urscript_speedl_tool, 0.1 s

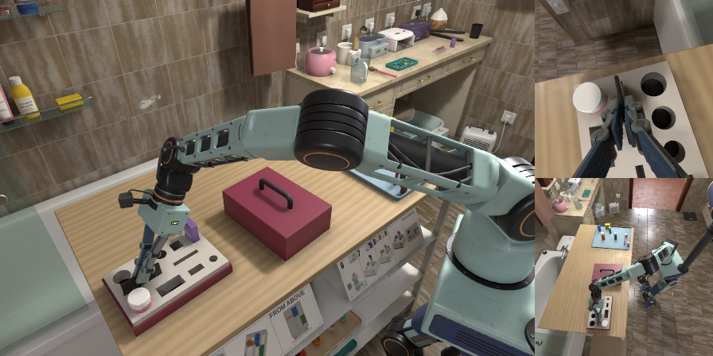R -290 633 516, -39 85 -36, -66 1 75, 5. Base. Camera 706, -2 60 80, 100 3 0

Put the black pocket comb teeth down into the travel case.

speedl(in_tool([-0.013, 0.000, 0.016, 0.00, 0.00, 0.00]), a=5)
rq_move(255)
set_base([0.000, 0.000, 0.00])
